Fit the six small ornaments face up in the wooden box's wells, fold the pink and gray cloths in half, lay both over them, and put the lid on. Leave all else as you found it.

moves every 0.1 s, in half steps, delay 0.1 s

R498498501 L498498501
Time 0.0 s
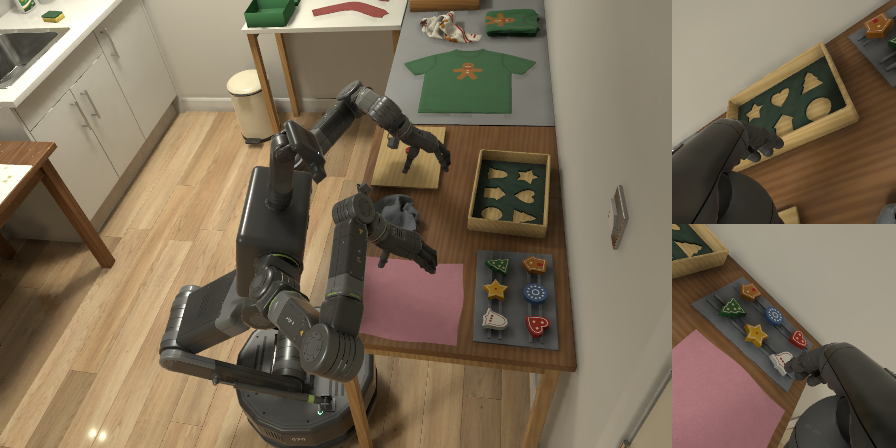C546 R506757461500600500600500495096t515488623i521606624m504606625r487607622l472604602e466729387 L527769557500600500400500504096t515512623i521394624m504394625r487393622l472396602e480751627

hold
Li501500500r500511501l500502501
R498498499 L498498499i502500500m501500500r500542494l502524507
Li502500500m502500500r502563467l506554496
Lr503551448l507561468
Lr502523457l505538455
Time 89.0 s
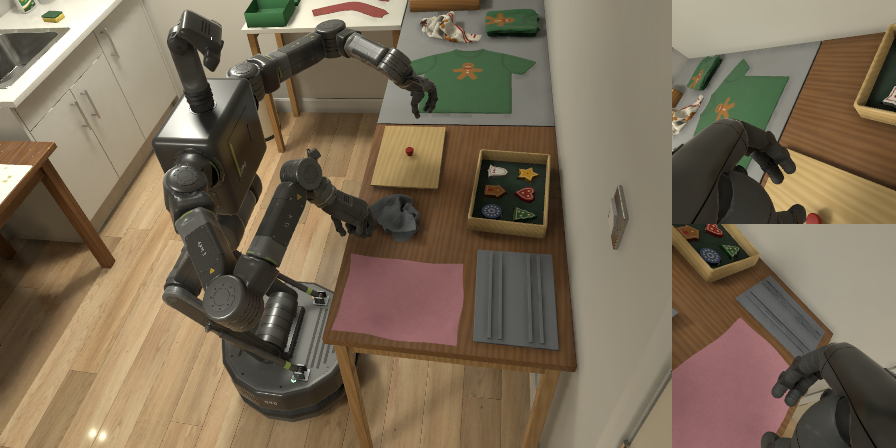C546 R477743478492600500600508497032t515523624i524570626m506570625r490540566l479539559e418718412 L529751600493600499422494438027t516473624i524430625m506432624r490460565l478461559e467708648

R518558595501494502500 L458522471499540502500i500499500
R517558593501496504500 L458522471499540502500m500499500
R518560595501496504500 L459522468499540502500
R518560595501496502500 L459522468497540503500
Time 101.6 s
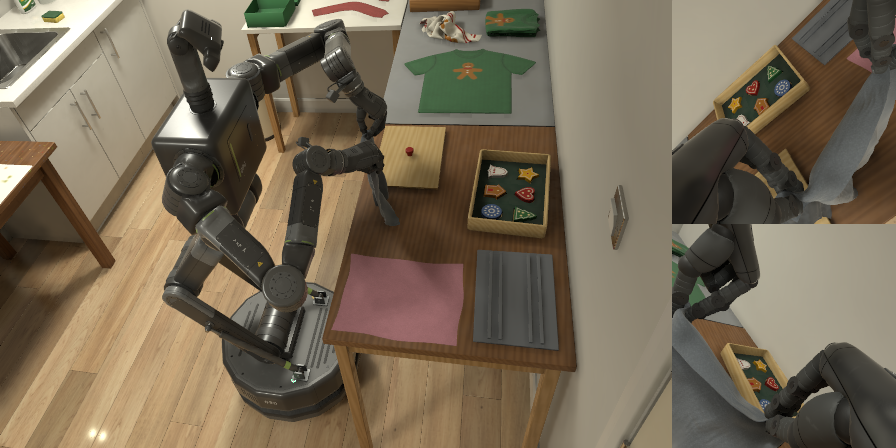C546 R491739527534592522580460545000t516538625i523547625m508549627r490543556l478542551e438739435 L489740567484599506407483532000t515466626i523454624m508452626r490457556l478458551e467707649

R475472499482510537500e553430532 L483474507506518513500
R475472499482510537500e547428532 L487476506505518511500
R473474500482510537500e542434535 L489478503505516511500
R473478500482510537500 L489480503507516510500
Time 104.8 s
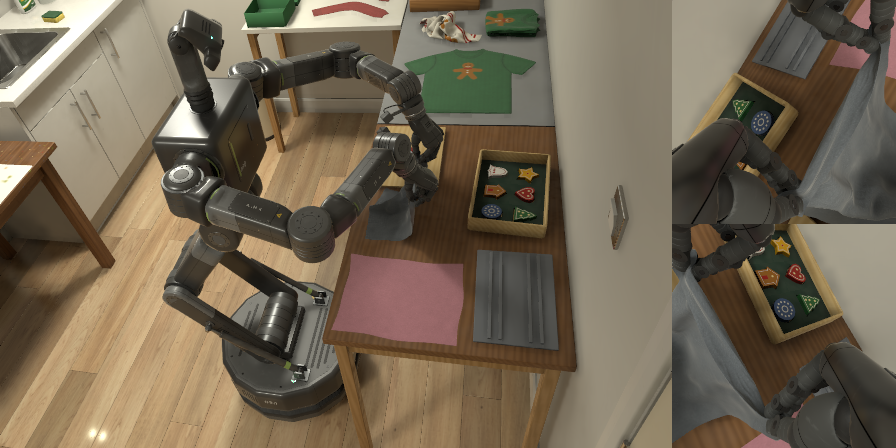C546 R519763516478597494593522528000t515538625i523547625m508549627r490543556l478542551e456714450 L527764559483598513425478563000t515465626i524453625m508451626r490457556l478458551e475719635

R564578483 L563574487
R552568485 L551564489
R538550489 L538546493
R521528492 L520526496
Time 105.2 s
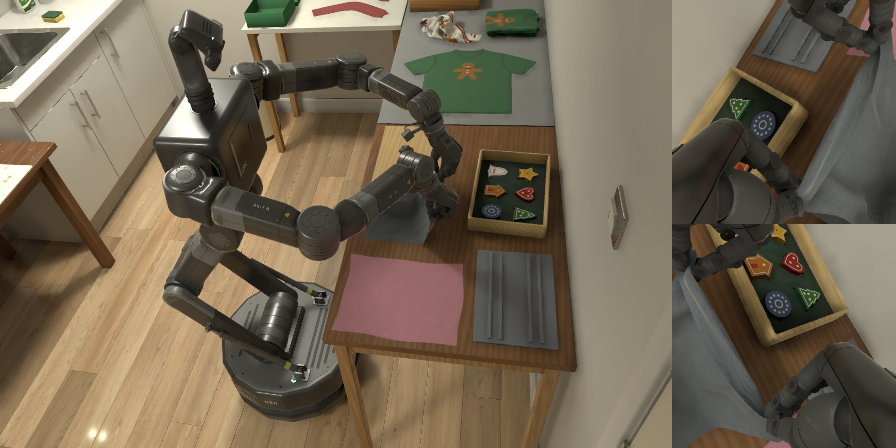C546 R532777514479598494594522528000t515538625i523547625m508549627r490543556l478542551e459721458 L540778556483598513425479563000t515465626i524453625m508451626r490457556l478458551e479725625

hold
hold
hold
R499500496499500498500
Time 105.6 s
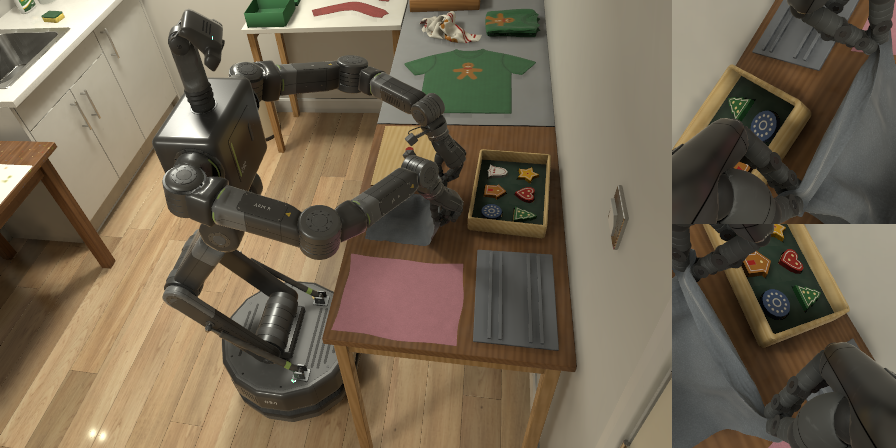C546 R533779513480598494594521528000t515538625i523547625m508549627r490543556l478542551e459722459 L541780556484598513425479562000t515465626i524453625m508451626r490457556l478458551e479726624

R499500496
L498498501
R500500494 L501498498500498500500
R519502486 L520500490500488500500
R539506478 L542504481500476500500
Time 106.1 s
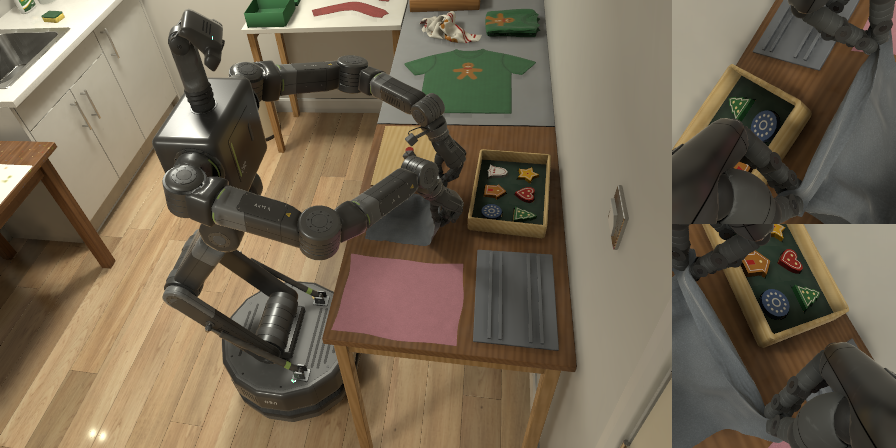C546 R533779513480598494594521528000t515538625i523547625m508549627r490543556l478542551e459723459 L541780556484598513424479562000t515465626i524453625m508451626r490457556l478458551e479726624

R554508471 L557506475500468500500
R558510470 L562506471500466500500
R554508471 L557504473499470498500
R543506477 L544504479501476498500
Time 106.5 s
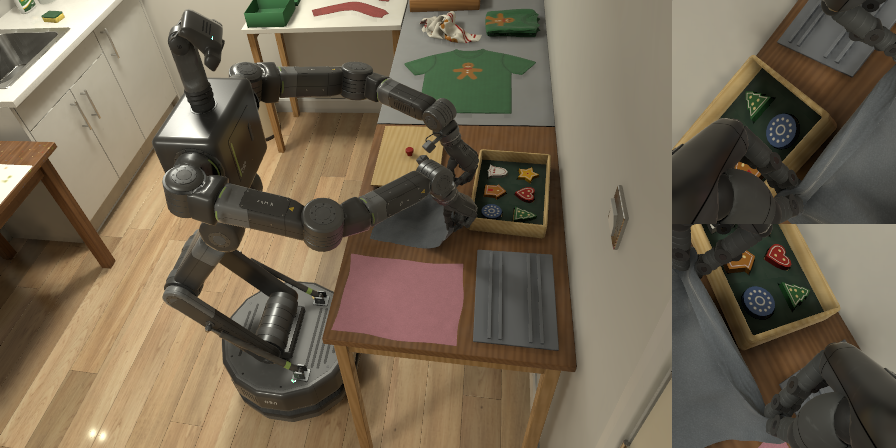C546 R543781509480598494594521528000t515538625i523547625m508549627r490543556l478542551e461723466 L551781552481598509414479546000t515465626i524453625m508451626r490457556l478458551e483726613

R523502485 L524500489501484498500
hold
hold
hold
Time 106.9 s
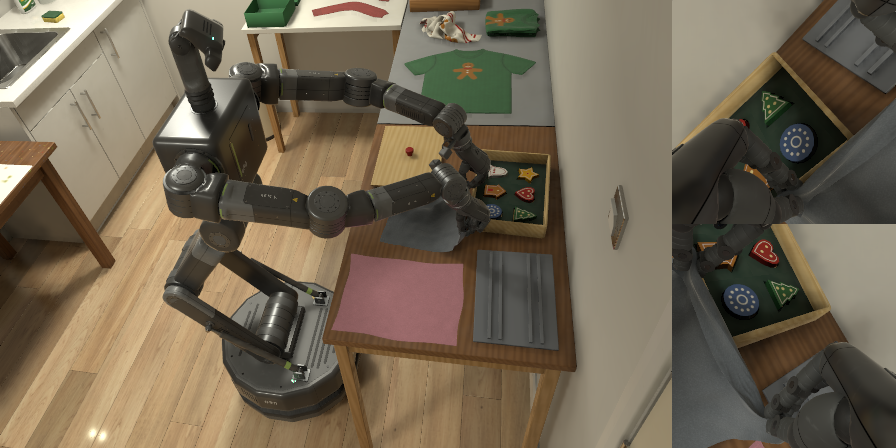C546 R549782505480598494594521528000t515538625i523547625m508549627r490543556l478542551e462722474 L558782549481598508409479535000t515465626i524453625m508451626r490457556l478458551e484725605

L498498499
hold
hold
hold
R478494504502502493500 L485498505501504502500
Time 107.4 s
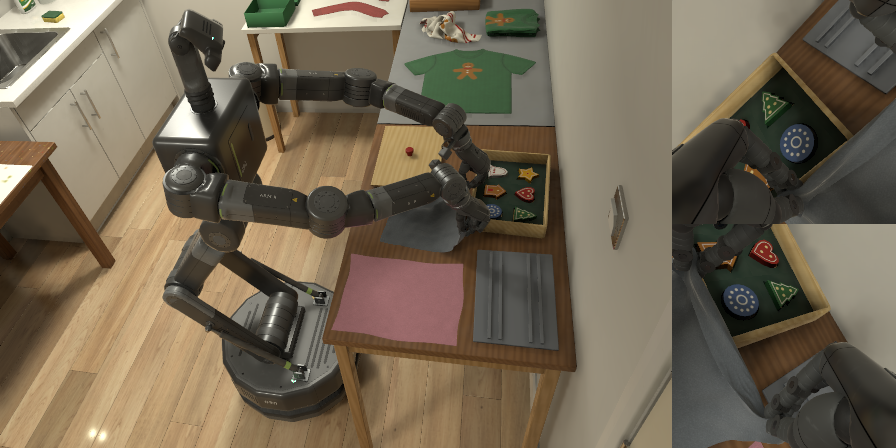C546 R549782505480598494594521528000t515538625i523547625m508549627r490543556l478542551e462722474 L558782549481598508409479536000t515465626i524453625m508451626r490457556l478458551e484725605

R457492511503504489500e482506420 L471500509501506502500
R436490515504508484500 L457504515501508504500
R425486522504508480500 L449504517501508504500
R414490526508510477500 L444508521502510506500e488504550
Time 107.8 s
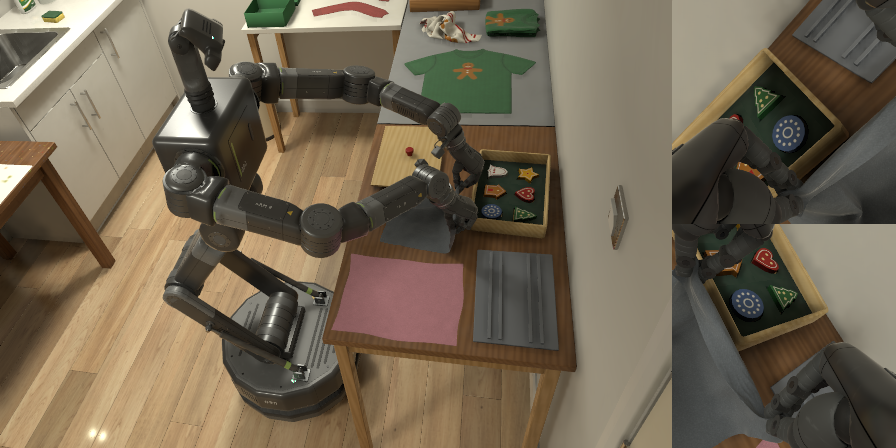C546 R541781508489599496596512524000t515538625i523547625m508549627r490543556l478542551e459723461 L552783551480597509411478539000t515465626i524453625m508451626r490457556l478458551e483726609

R405496531507510475500 L436508523502512506500e485502555
R399504532507512473500 L431510527504512505500
R402508534506512471500 L431510527504514505500
R405518532506512471500 L434512524504514507500
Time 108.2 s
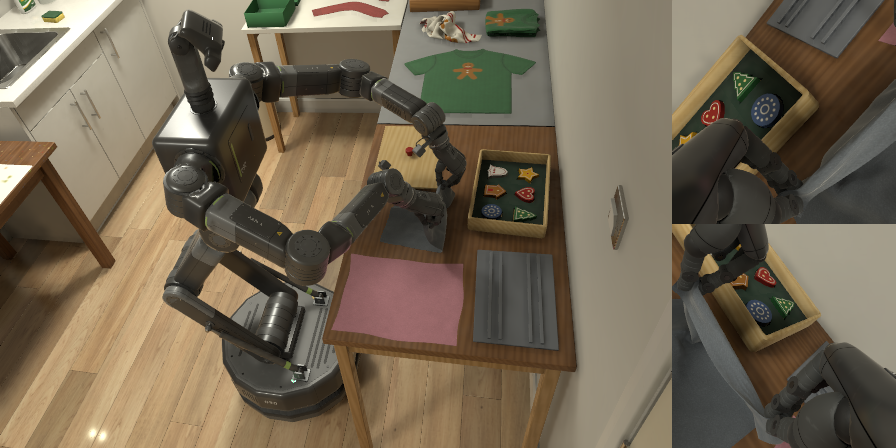C546 R523781514507600500598493517000t515538625i523547625m508549627r490543556l478542551e451727445 L539785556478597513415474546000t515465626i524453625m508451626r490457556l478458551e480727621

R413524530504510472500e470554490 L436512523502512508500
R415532530504510472500e471558500 L436512523502512508500
R419534528504512472500e472564511 L438516523504512505500
R424536527505512474500e472566517 L442520522504512505500
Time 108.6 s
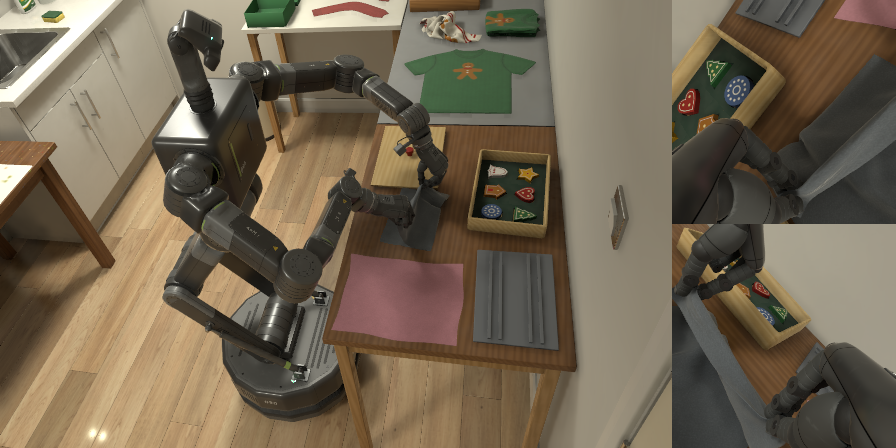C546 R506787521527596502596473509000t515538626i523547625m508549627r490543556l478542551e445738442 L526788561475595517420470552000t515465626i524453625m508451626r490457556l478458551e476728630

R440538522502508479500 L447528518504510505500
R457540517501506483500 L457534515501508504500
R472542511501504489500 L471540509
R483542505500502494500 L485540505501502502500
